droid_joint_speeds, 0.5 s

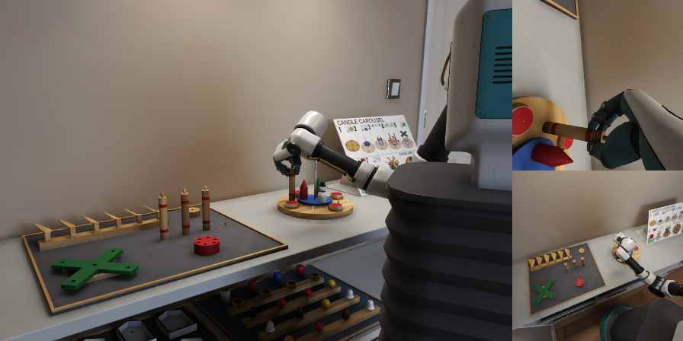R joints 18 10 98 -26 -75 -13, 511 -410 940, -3 -66 -75, 100 -5 1, 12, tips 13 33 124, 23 59 125, 6 60 125, -10 41 57, -21 41 53. Torso joints 377. Base. Camera 68 797 1205, 42 -89 -20, -90 -43 0

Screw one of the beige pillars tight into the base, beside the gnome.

[0.27, -0.14, -0.45, -0.49, -0.25, 0.55, 1.00, 0.003, 0.001, 0.000, 0.000, 0.000, 0.000, 0.000, 0.000, 0.000, 0.000, 0.002, -0.002, -0.001, 0.002, -0.004, 0.000, 0.000, 0.000, 0.000]
